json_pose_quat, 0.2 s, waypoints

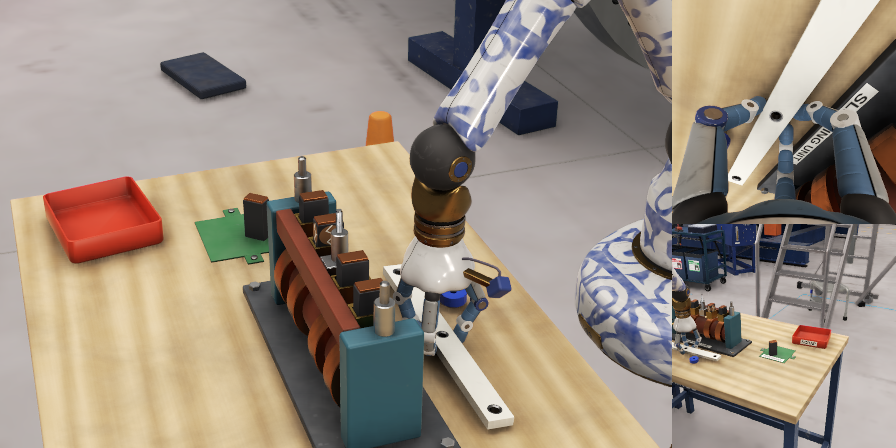R 452 46 16, 0 -1 -100, 100 0 0, 29, tips 0 -31 147, 14 11 143, -14 12 143. Camera 897 1100 832, -25 -83 -50, -95 30 -1
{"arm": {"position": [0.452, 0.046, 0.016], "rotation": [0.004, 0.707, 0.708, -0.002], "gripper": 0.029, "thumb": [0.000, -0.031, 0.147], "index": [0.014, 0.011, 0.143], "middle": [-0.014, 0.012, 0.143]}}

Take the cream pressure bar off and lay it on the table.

{"arm": {"position": [0.452, 0.046, 0.017], "gripper": 0.014, "thumb": [0.000, -0.023, 0.144], "index": [0.012, 0.006, 0.141], "middle": [-0.011, 0.007, 0.141]}}
